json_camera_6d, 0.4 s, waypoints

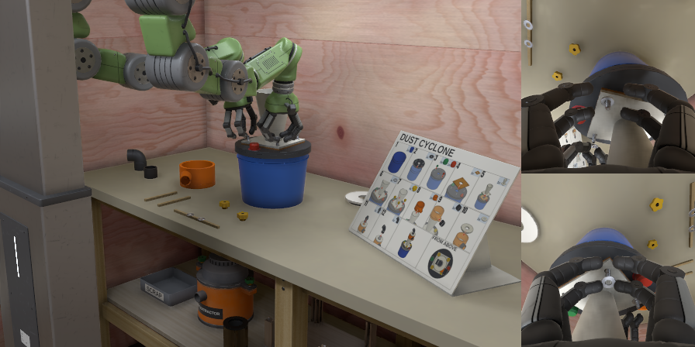R 54 -95 1806, -6 91 41, -94 9 -32, 11, tips 18 -13 130, 18 13 130, -18 15 131, -18 -15 131. L -52 -110 1890, 16 97 20, 37 -24 90, 36, tips 18 26 131, 18 -26 131, -18 -25 130, -18 25 130. Base. Camera 594, 0 -96 -27
{"right": {"position": [0.054, -0.095, 1.806], "rotation": [0.327, 0.408, -0.852, -0.943, 0.088, -0.320], "gripper": 0.011, "thumb": [0.018, -0.013, 0.130], "index": [0.018, 0.013, 0.130], "middle": [-0.018, 0.015, 0.131], "ring": [-0.018, -0.015, 0.131]}, "left": {"position": [-0.052, -0.110, 1.890], "rotation": [-0.916, 0.070, 0.395, 0.368, -0.242, 0.898], "gripper": 0.036, "thumb": [0.018, 0.026, 0.131], "index": [0.018, -0.026, 0.131], "middle": [-0.018, -0.025, 0.130], "ring": [-0.018, 0.025, 0.130]}, "base": [0.000, 0.000, 0.000]}

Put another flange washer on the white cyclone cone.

{"right": {"position": [0.050, -0.095, 1.806], "rotation": [0.153, 0.426, -0.892, -0.988, 0.042, -0.150], "gripper": 0.011, "thumb": [0.018, -0.014, 0.131], "index": [0.018, 0.014, 0.130], "middle": [-0.018, -0.006, 0.117], "ring": [-0.018, 0.005, 0.118]}, "left": {"position": [-0.079, -0.111, 1.875], "rotation": [-0.948, 0.095, 0.305, 0.274, -0.250, 0.929], "gripper": 0.028, "thumb": [0.018, 0.021, 0.131], "index": [0.018, -0.022, 0.131], "middle": [-0.018, -0.022, 0.130], "ring": [-0.018, 0.021, 0.130]}, "base": [0.000, 0.000, 0.000]}
